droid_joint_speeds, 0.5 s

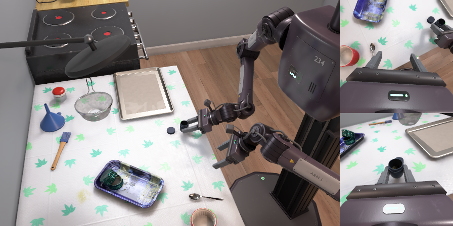R joints -14 43 -54 104 70 -31 -143, 398 -307 41, 81 -39 -44, -45 -89 -3, 38. L joints 19 32 -57 121 -38 -60 -114, 392 -37 134, 46 -41 -79, -67 -74 -1, 80. Torso joints 775. Camera 849 543 1053, -29 -66 -69, -91 41 -1

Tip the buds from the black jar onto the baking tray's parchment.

[-0.11, 0.46, 0.48, 0.02, -0.50, -0.26, 1.14, 0.75, 0.00, 0.00, 0.00, 0.00, 0.00, 0.00, 0.00, 0.27, 0.000]
